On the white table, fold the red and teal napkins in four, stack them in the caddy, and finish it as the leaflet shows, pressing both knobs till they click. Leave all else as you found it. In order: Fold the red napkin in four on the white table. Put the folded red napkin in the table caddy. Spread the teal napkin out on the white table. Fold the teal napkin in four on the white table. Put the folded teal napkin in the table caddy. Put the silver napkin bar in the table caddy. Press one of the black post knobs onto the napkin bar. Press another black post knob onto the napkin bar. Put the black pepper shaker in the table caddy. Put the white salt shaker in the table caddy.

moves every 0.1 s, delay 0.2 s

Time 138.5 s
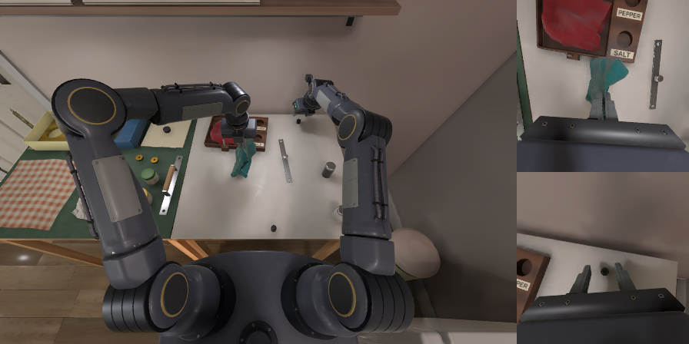C558 R550667434487587548597500525044e563591331 L491649378503599514600498494003e435566320 E500557

L520492537500502499500
L520492537
L519493538501502499500
L512495537
L503498534501501498500
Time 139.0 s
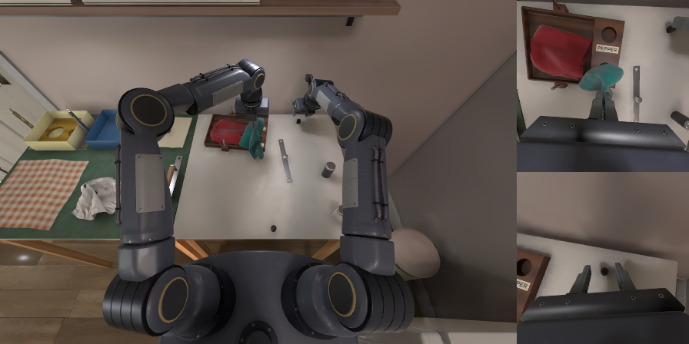C558 R550667434487587548597500525044e563591331 L501646396504599513600497491003e452579329 E500557

L493501525501501497500
L485505515501501497500
L481505509501500497500
L478506507500500497500
L473508506500501496500
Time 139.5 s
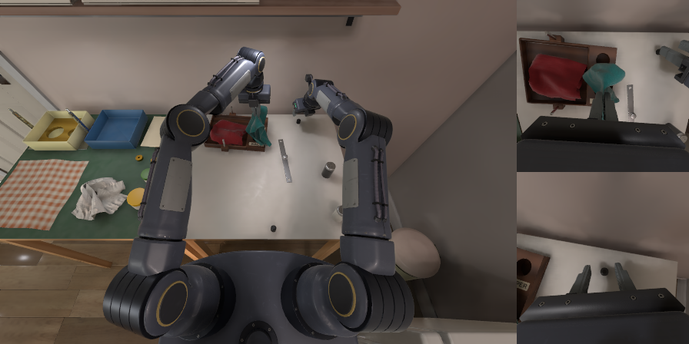C558 R550667434487587548597500525044e563591331 L500647410509599513599493488003e458589332 E500557

L470511506500501495500
L473508505500500495500
L480506502500500495500e481510503
L480507501500501494500
L474511502499501493500
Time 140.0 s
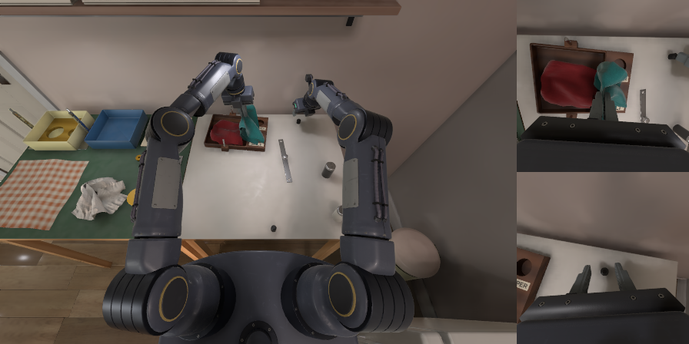C558 R550667434487587548597500525044e563591331 L486652414518598512598484487003e447592333 E500557

L474511502499501492500
L478512501499501492500
L482511500500501493500
L484511500500501494500
L482513500501501493500
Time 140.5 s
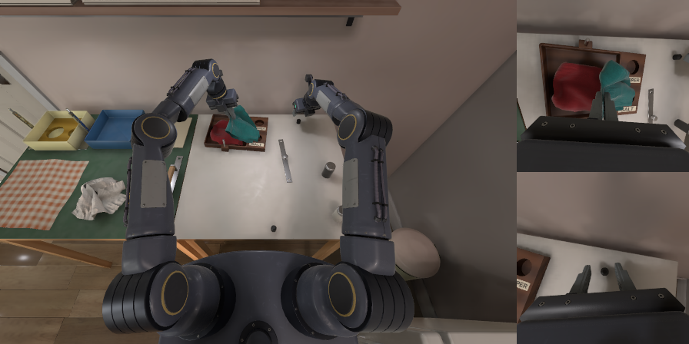C558 R550667434487587548597500525044e563591331 L474658416530595510595472486003e436598333 E500557

L479516500502501492500
L479516500503501492500
L481516500503502492500
L482516501503502492500
L482516501503501493500
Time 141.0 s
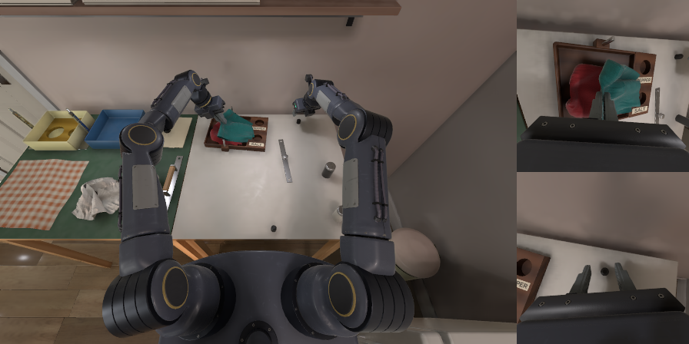C558 R550667434487587548597500525044e563591331 L464666417543589512590459483003e426606332 E500557

L485513500503501494500
L489510499503501495500
L495504499
hold
L500499498
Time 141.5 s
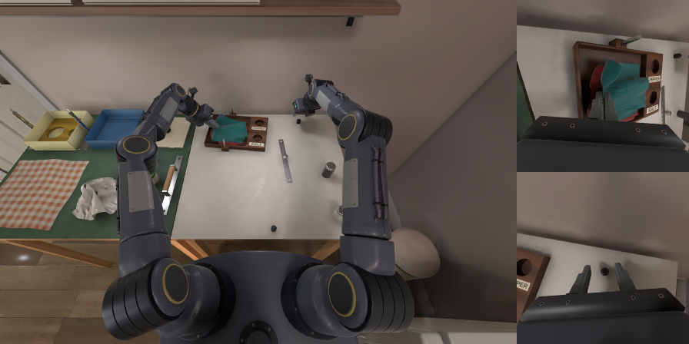C558 R550667434487587548597500525044e563591331 L456673418554583515584450478003e422613331 E500557

L500499498
hold
hold
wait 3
L500497498500500500513
hold
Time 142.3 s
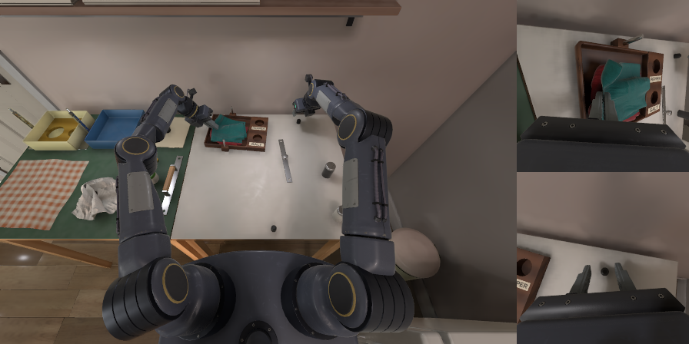C558 R550667434487587548597500525044e563591331 L456673418553583515584450478003e422613331 E500557

hold
L501499498
hold
hold
hold
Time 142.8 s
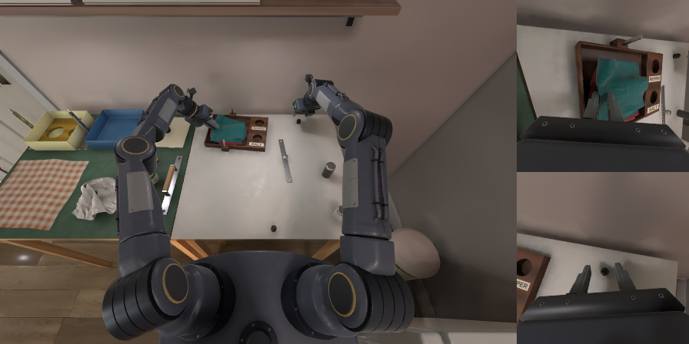C558 R550667434487587548597500525044e563591331 L456673418553583515584450478016e421613331 E500557

hold
L496494498501500500500
L490489499502500500500
L484478500503499501500
L482470500504500502530
L488469497503501503500
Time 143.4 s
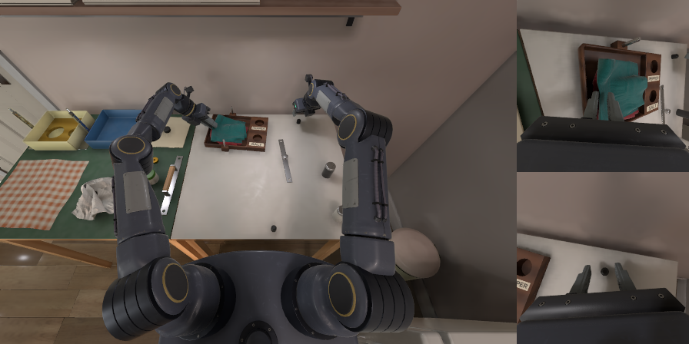C558 R550667434487587548597500525044e563591331 L451666418553583518585452477016e418609329 E500557

L499474495503502503500
L516483490505505503500
L530491483506508504500e487486492
L542499479506511504500e492489493
L548502478507513504500e500489498
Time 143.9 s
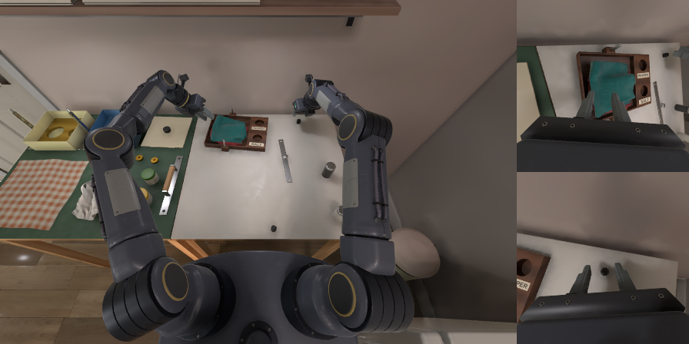C558 R550667434487587548597500525044e563591331 L455657414549584521585458468045e412599325 E500557

L549504477507513504500e503490499
L550504476508514504500e506492501
L548503477508513504500e510493504
L549504477507513504500
L548504478507513504500
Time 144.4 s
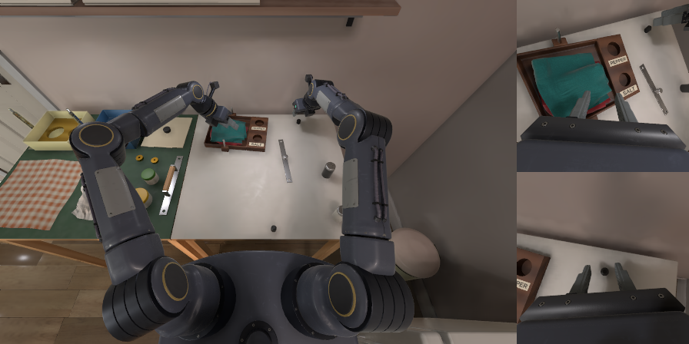C558 R550667434487587548597500525044e563591331 L481659402548585521577471443046e413593324 E500557

L549504477507514504500
L550504476508514504500
L548504477508513504500
L548503478507513504500e527498509
L549503478507513504500
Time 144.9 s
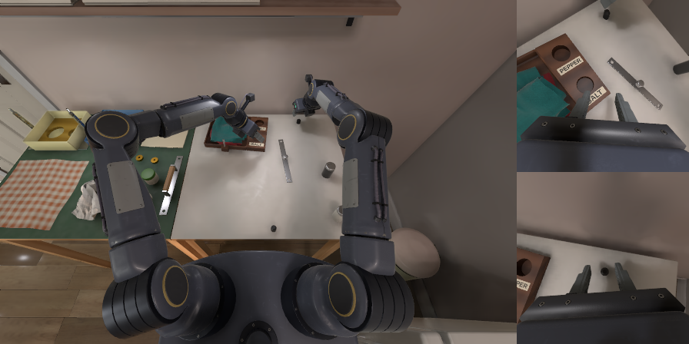C558 R550667434487587548597500525044e563591331 L510662389546586521559488420046e424588328 E500557

L545504479507512503500
L541504480506510503500
L527502487504507502500
L516500492503505501500
L507499495
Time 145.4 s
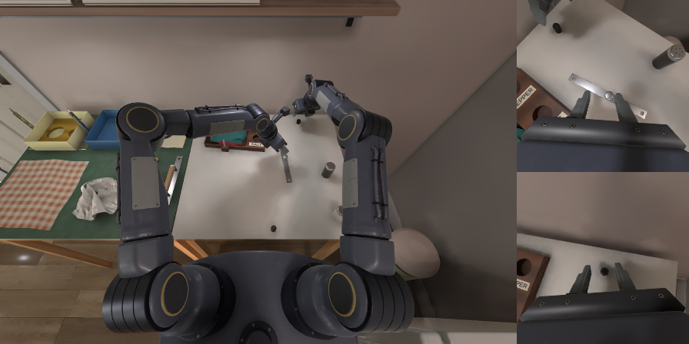C558 R550668434487587548597500525044e563591331 L529664380546586521545499411046e439586331 E500557

hold
hold
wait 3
L499500500
hold
hold
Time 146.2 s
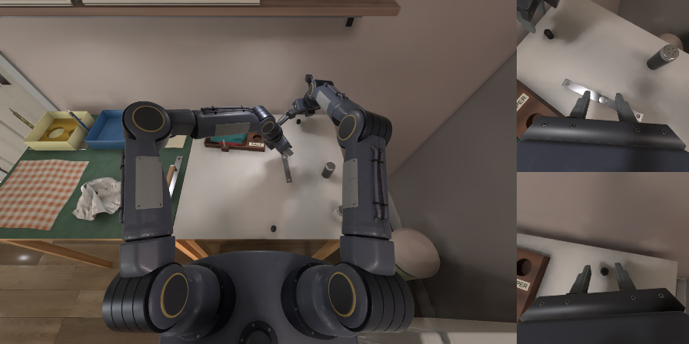C558 R550668434487587548597500525044e563591331 L531664379546586522543500410046e440586331 E500557

hold
L500503499
L500508499
L501516498
L501521498e504517506
L501522498e503517505
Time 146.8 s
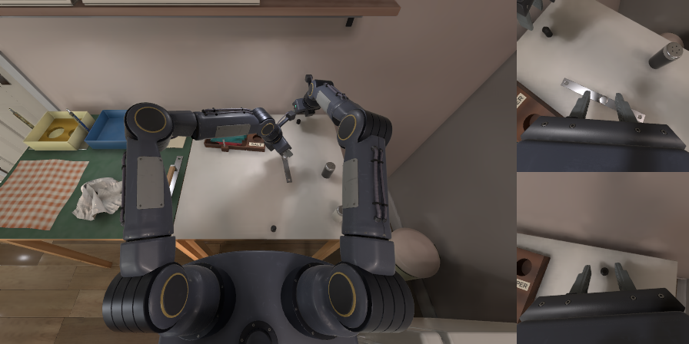C558 R550668434487587548597500525044e563591331 L532670379546586521543500410046e441588332 E500557

L500519499500500500500
L500514499
L499509499
L499504499
hold
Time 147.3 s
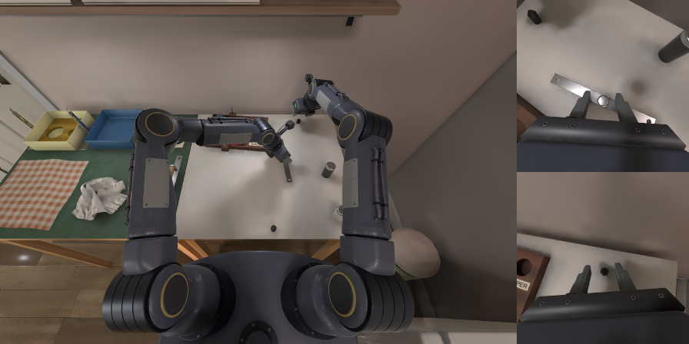C558 R550667434487587548597500525044e563591331 L532677379546586521543500410046e442593333 E500557

hold
L500499499500500500460
L500499499500500500460
L500499499500500500460
L500499499500500500460
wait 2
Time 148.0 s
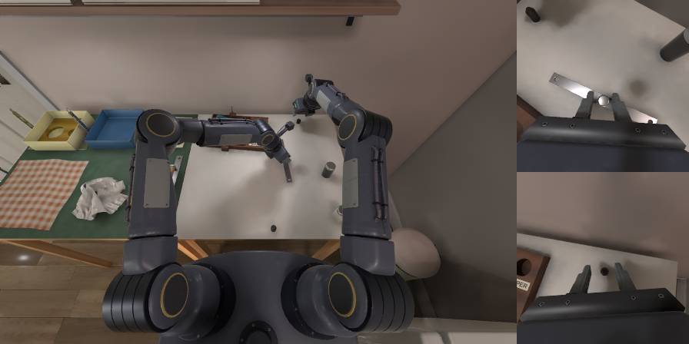C558 R550667434487587548597500525044e563591331 L532678379546586521543500410020e442593333 E500557

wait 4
L499493499
L498486500
L492479505500501500500
L482477510500502500500
L469479518500503500500
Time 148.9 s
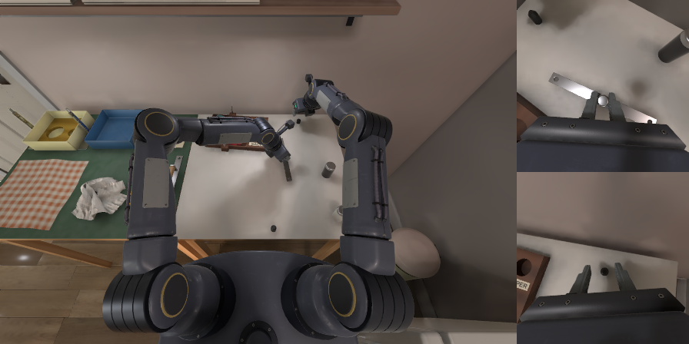C558 R550667434487587548597500525044e563591331 L531673380546587521542500409020e441591333 E500557

L459483524500504500500
L454486527500504499500
L453487527501504500500
L453486528501504500500e479515497
L455486527500504500500
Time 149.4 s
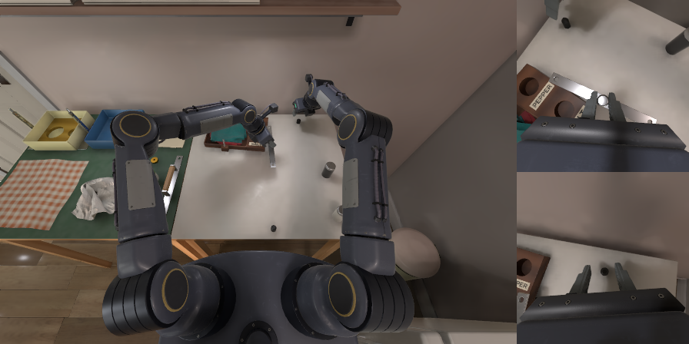C558 R550667434487587548597500525044e563591331 L512665392547586518537499407020e427594330 E500557

L454487527500504500500
L454486527501504500500
L455487527500504500500
L455486527500504500500
L461488523501504500500
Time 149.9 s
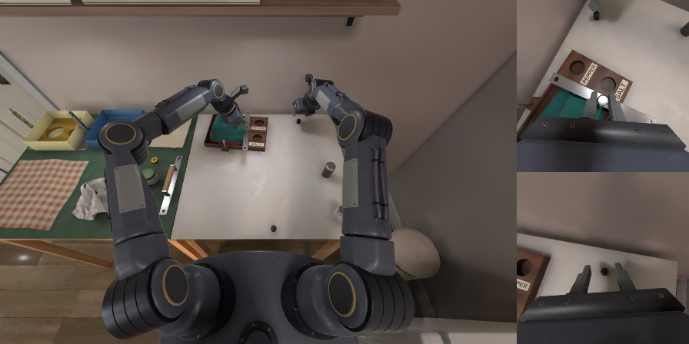C558 R550667434487587548597500525044e563591331 L485657409549586514528499404020e422600330 E500557

L470492517501503500500
L481497511
L493503504
L498503500500500501500
hold
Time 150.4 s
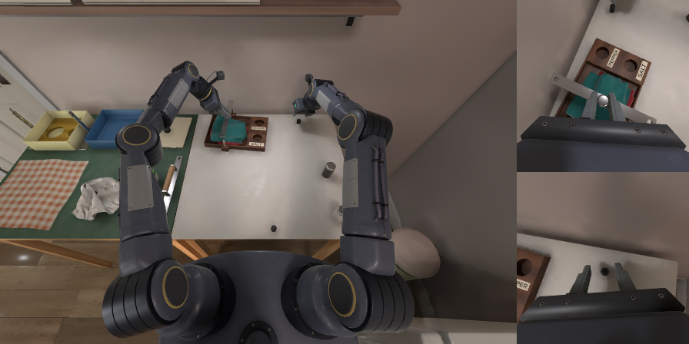C558 R550667434487587548597500525044e563591331 L471655417550586512524500403020e429604333 E500557

hold
hold
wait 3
L501498498
hold
hold
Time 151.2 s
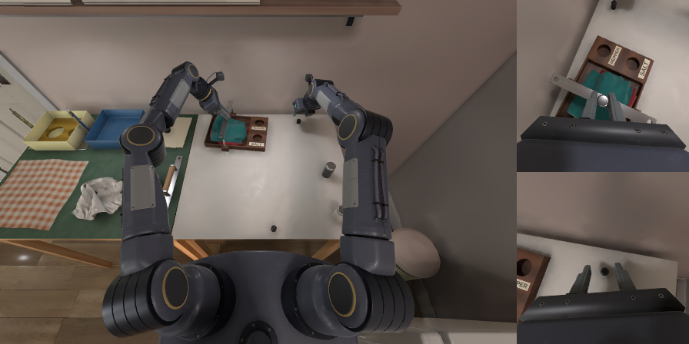C558 R550667434487587548597500525044e563591331 L471655418549586512524500403020e430604333 E500557

L500499498
L500502497
L501507496
L502511497
L502511497
L501511498
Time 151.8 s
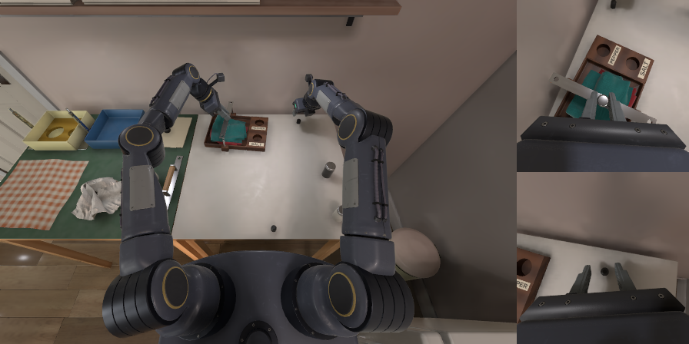C558 R550667434487587548597500525044e563591331 L471658417549586512524500403020e429605333 E500557

L500512498
L500516498
L500520498
L500518499
L500513498
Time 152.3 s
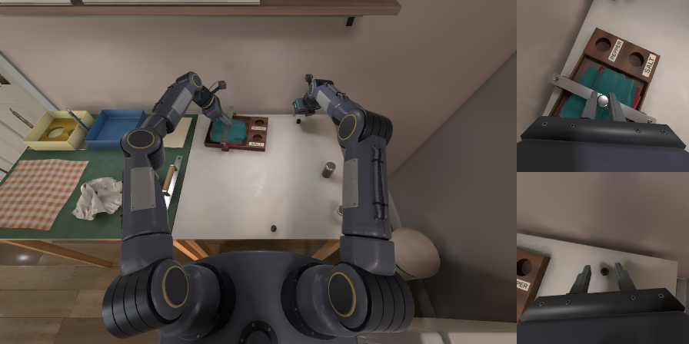C558 R550667434487587548597500525044e563591331 L472666417549586511524499403020e428610333 E500557

L500507498
hold
hold
hold
L500499498
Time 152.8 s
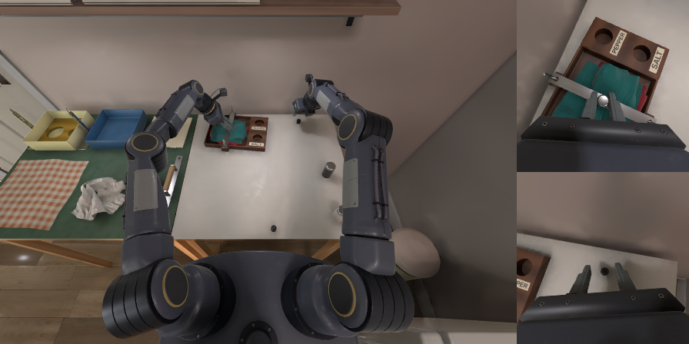C558 R550667434487587548597500525044e563591331 L472671417549586512524499403020e428612333 E500557

hold
hold
hold
L500499499500500500514
hold
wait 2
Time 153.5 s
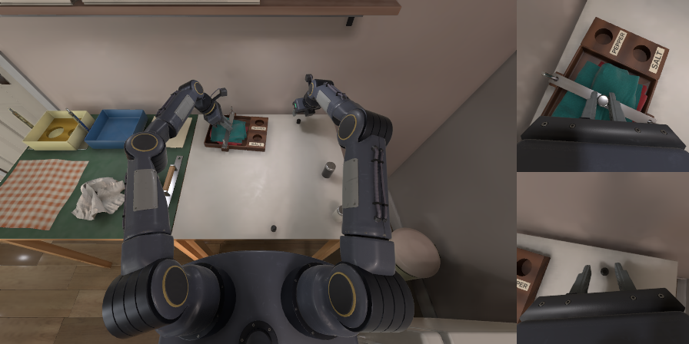C558 R550667434487587548597500525044e563591331 L472671417549586511524499403020e429612333 E500557

hold
hold
L500499498
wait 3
L500494498501500500510
L500487498
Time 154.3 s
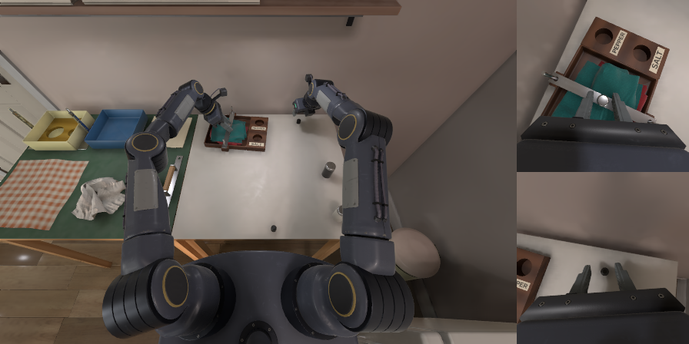C558 R550667434487587548597500525044e563591331 L472671417549586511524499403034e428612333 E500557

L501479495500501500500
L505476489
L510481476500502500500
L514489463500503499500
L517496454500504499500
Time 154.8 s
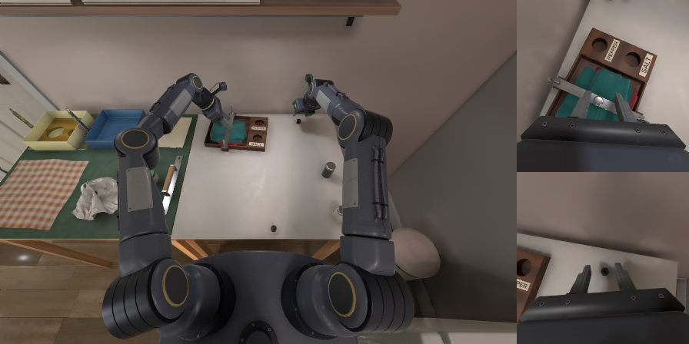C558 R550667434487587548597500525044e563591331 L475662410549586511521500402044e422604330 E500557

L519501450500504499500e470487482
L520503448500504498500
L521502448500505498500
L521502447500505499500
L521503447500505499500
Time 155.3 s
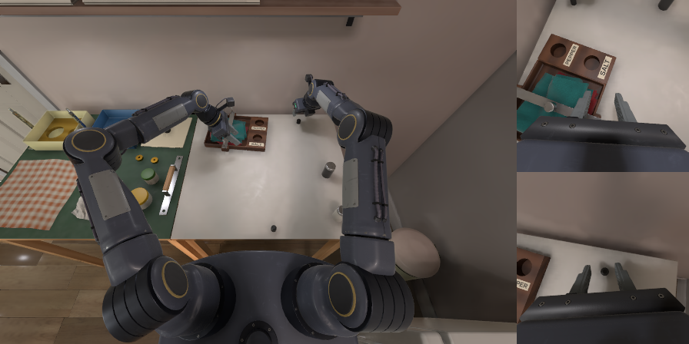C558 R550667434487587548597500525044e563591331 L485662383552585507514500401044e406595321 E500557

L520503447500505499500e491491490
L520502448499505499500
L520502449499505498500
L521502448500505498500
L521503448500504499500
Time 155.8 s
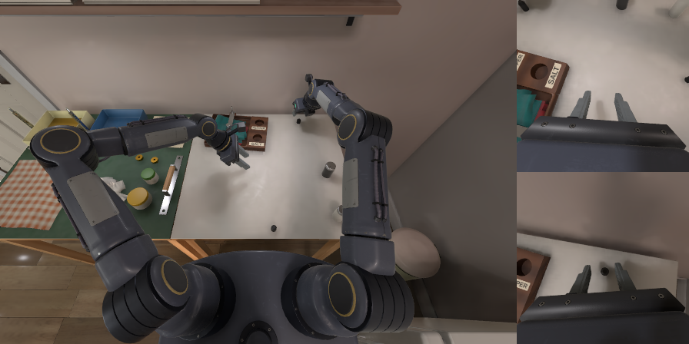C558 R550667434487587548597500525044e563591331 L494664358554584503506500400044e401587315 E500557

L521503449500504499500
L520503449500505499500e510487501
L520502448500505499500e515485503
L520502448500505499500e522480504
L520502449500504499500e531475504
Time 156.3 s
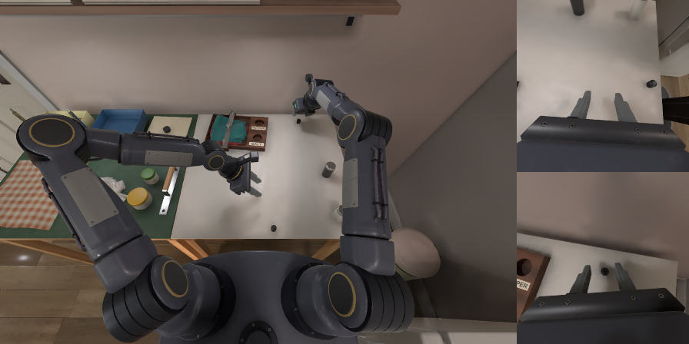C558 R550667434487587548597500525044e563591331 L505666330556583499498500400044e407577314 E500557

L520503451500504499500e540471503
L518502457500504499500e547468500
L512501468500503499500e539475498
L507501479e526486499
L504501488e514495500
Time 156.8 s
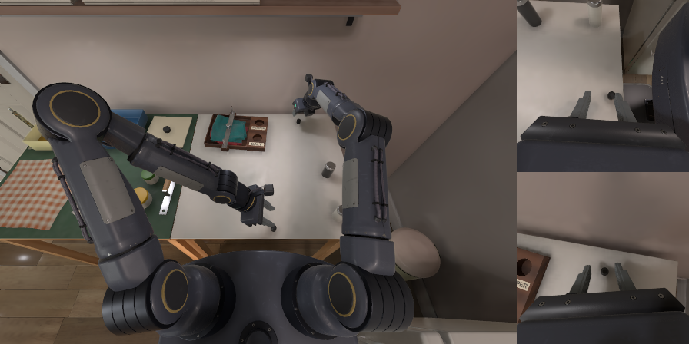C558 R550667434487587548597500525044e563591332 L514667307557582495491501400044e428561314 E500557

Le505500501
Le501501501
Le501500501
Le501500501
Le501501501
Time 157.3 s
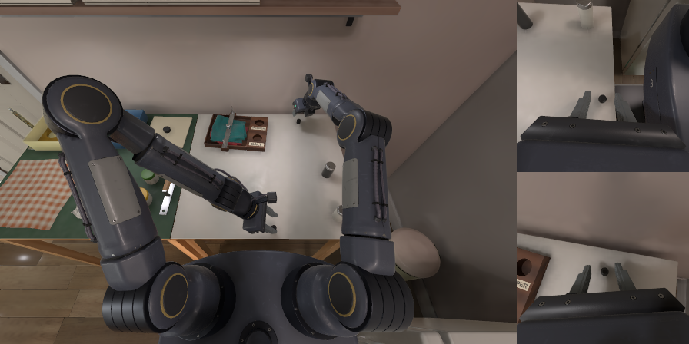C558 R550667434487587548597500525044e563591331 L515667304557582495491500400044e431560314 E500557

Le500501500
Le501500500
R500499499 L500501498
R500504498 L500506497
R500511498 L500512498500501500500
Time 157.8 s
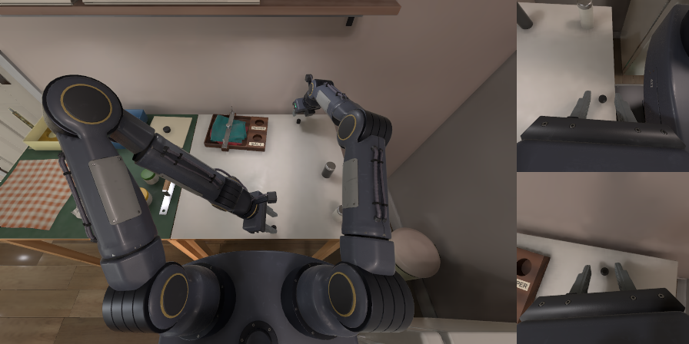C558 R550667434487587548597500525044e563591332 L515667304557582495491500400044e431560314 E500557

R501519498 L500519499
R501523498 L501524499500500500500
R500522498 L501522499e490540519
R500515499 L501515498e496526511
R501506498 L500507498e498512505
